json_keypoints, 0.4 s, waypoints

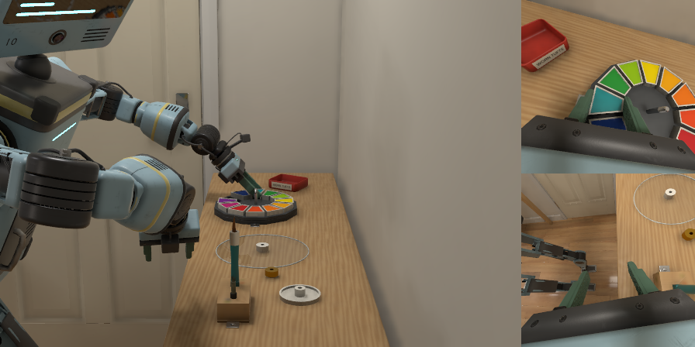R 377 -89 99, -11 63 -77, 98 19 1, 68. L 540 563 36, 69 0 -72, -1 -100 -1, 51. Base. Camera 574 -1438 621, -1 97 -26, 100 1 0
{"right": {"points": [390.4, -164.1, 191.0, 333.6, -96.8, 98.4, 419.9, -80.4, 99.0]}, "left": {"points": [457.6, 563.2, 122.6, 540.2, 527.9, 35.5, 540.6, 598.8, 36.0]}, "base": [0.0, 0.0, 0.000]}

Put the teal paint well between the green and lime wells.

{"right": {"points": [390.9, -163.7, 190.7, 334.0, -96.5, 98.1, 420.3, -80.0, 98.7]}, "left": {"points": [458.3, 563.4, 121.2, 540.1, 519.4, 33.5, 540.6, 607.2, 33.9]}, "base": [0.0, -0.1, 0.000]}
